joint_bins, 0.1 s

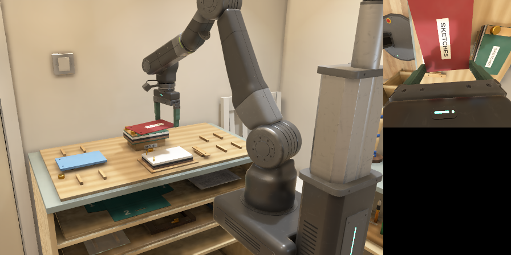R joints -16 36 82 0 63 95, 566 80 165, 0 0 -100, 98 19 0, 109. Torso joints 420. Base. Camera -579 654 550, 82 -49 -31, -51 -86 1

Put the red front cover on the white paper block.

129 133 132 128 119 137 232 128 128 128 128
